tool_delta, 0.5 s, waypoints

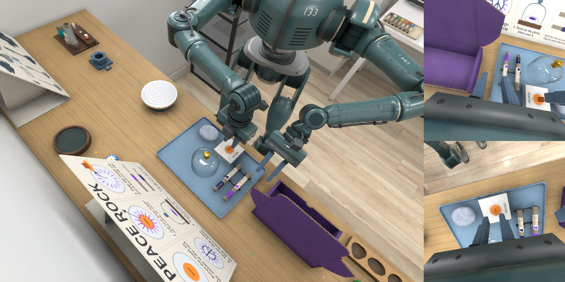R 127 666 399, 0 100 1, 72 1 -70, 22. L 224 660 291, -49 71 -51, -72 0 69, 30. Base. Camera 743, 9 86 51, 100 -10 0

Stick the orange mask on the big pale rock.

R501504538 L500500500500500500500 B500500500
